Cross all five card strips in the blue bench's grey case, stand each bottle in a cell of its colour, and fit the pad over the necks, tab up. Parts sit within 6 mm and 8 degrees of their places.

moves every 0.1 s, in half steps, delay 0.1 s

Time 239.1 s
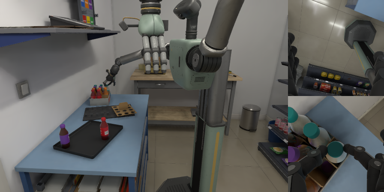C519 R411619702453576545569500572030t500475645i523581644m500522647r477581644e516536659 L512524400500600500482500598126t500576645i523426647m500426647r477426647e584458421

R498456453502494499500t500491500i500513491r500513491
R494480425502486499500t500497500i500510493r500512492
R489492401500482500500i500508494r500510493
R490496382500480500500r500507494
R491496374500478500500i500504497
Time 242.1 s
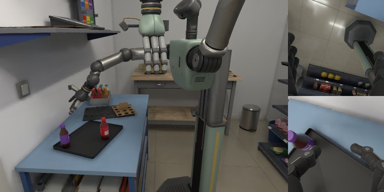C519 R390612508439577479467499594049t500465645i523602629m500532647r477603629e472537584 L512525399500600500482500598126t500576645i523426647m500426647r477426647e585458421

R492504411498486501500
R495506430
R497508451500498500500
R499506470
R501502486
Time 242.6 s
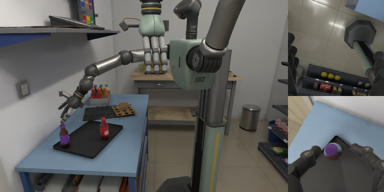C519 R388614487441577474458499591049t500465645i523602629m500532647r477603629e474539565 L512525399500600500482500598126t500576645i523426647m500426647r477426647e585458421

hold
hold
hold
hold
hold
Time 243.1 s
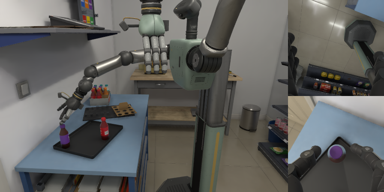C519 R388614486441576474458499591049t500465645i523602629m500532647r477603629e475540564 L512525399500600500482500598126t500576645i523426647m500426647r477426647e585458421

hold
R503496503
hold
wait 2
R505520503t500503500m500497500
R508540504t500505500m500495500
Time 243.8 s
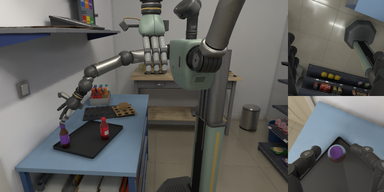C519 R388614486441576474458499591049t500465645i523602629m500532647r477603629e475540564 L512525399500600500482500598126t500576645i523426647m500426647r477426647e585458421

R508544504
R505536503t500505500m500495500
R505524503t500505500m500495500
R504514502t500505500m500495500
R503506503t500505500m500495500
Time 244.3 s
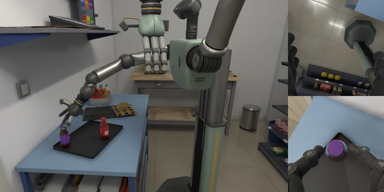C519 R389624486441576474458499591037t500472645i523602629m500526647r477603629e476545563 L512525399500600500482500598126t500576645i523426647m500426647r477426647e585458421

Rt500505500m500495500
Rt500505500m500495500
Rt500505500m500495500
Rt500505500m500499500
Rt500504500m500501500
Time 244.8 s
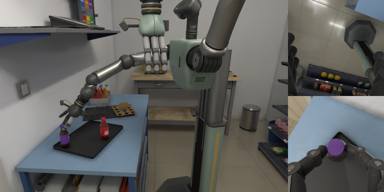C519 R389625486441576474458499591024t500478645i523602629m500520647r477603629e476546563 L512525399500600500482500598126t500576645i523426647m500426647r477426647e585458421

Rt500502499m500494498
Rt500505498i500497502m500486495r500495505
Rt500505498i500493506m500485495r500494505
Rt500507498r500494505
Ri500494505r500494505
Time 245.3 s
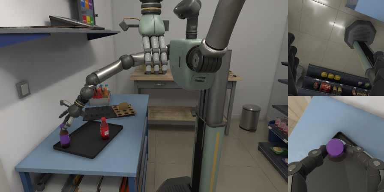C519 R389625486441576474458499591021t500479645i523598633m500517646r477598633e476546563 L512525399500600500482500598126t500576645i523426647m500426647r477426647e585458421

R503494503t500508497i500494505r500494505
R503492503i500493505m500488496r500493505
R503484503t500509497r500494504
R504466505m500487495
R503448510498502501500m500486495r500495503
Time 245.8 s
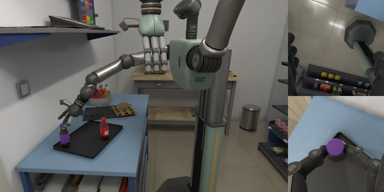C519 R389622486441576474458499591020t500480644i523587641m500518646r477589639e475544564 L512525399500600500482500598126t500576645i523426647m500426647r477426647e585458421

R506440526498504501500t500510497m500485495r500495503
R511446548500508500500t500511496m500482493r500495503
R512458578500516500500t500513495m500480492r500496502
R513472602500522500500t500514494m500479490
R516476621500526500500t500516494m500477490r500498501
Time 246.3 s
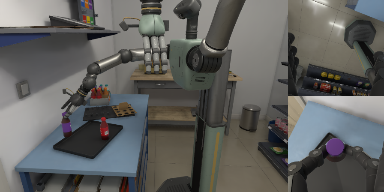C519 R391611502438576481469499595018t500481644i523586642m500516646r477583643e472537581 L512525399500600500482500598126t500576645i523426647m500426647r477426647e585458421

R517474623500526500500r500497501
R517472625500526500500
R518474627500528500500
R518474627500528500500m500476489r500497501
R517474625500526500500
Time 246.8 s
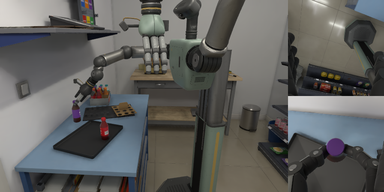C519 R395604537435576496494500600018t500481644i523586642m500516646r477580644e475533605 L512525399500600500482500598126t500576645i523426647m500426647r477426647e585458421

R517474625500526500500
R515476627502528499500
R517474625502528499500
R517474625500528500500
R517474625500526500500
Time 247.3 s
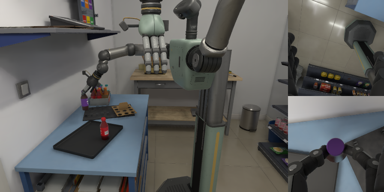C519 R399598571436576513520500598018t500481644i523586642m500516646r477578645e482530625 L512525399500600500482500598126t500576645i523426647m500426647r477426647e585458421

R518474624500526500500
R517474623500528500500
R515474624500528500500e535484546
R516474621500526500500e534474542
R517474623500526500500e535480541
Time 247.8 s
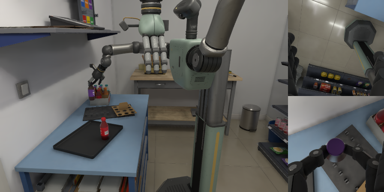C519 R403592606442576528544500590017t500481644i523586642m500516646r477578645e493526640 L512524400500600500482500598126t500576645i523426647m500426647r477426647e585458421

R517474620500526500500e533482535
R517476620500526500500e534484532
R517474623500528500500e530488527
R517476623502530499500
R516482621501528502500
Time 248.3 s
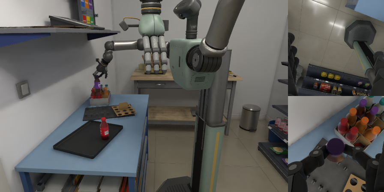C519 R406586641451577542566500576017t500481644i523586642m500516646r477578645e502522650 L512524400500600500482500598126t500576645i523426647m500426647r477426647e585458421

R516488621501524502500
R517492623500526500500
R517494620500526500500
R514496607501524502500
R513498595501522502500
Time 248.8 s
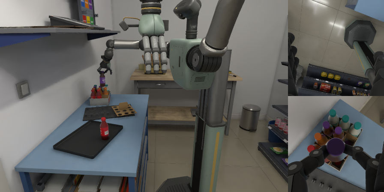C519 R410585675463576552582501558017t500481644i523587642m500516646r477578645e508524654 L512524400500600500482500598126t500576645i523426647m500426647r477426647e585458421

R511510574501518502500
R510524554501514502500
R507544531
R503560513
R504556505
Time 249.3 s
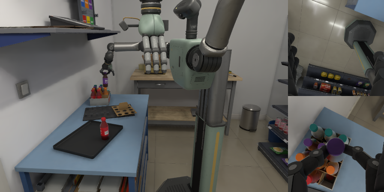C519 R411595688468576556587501549017t500481644i523587642m500516646r477578645e508528654 L512524400500600500482500598126t500576645i523426647m500426647r477426647e585458421

R503538497500500500500
R505518496
R503502495
hold
hold
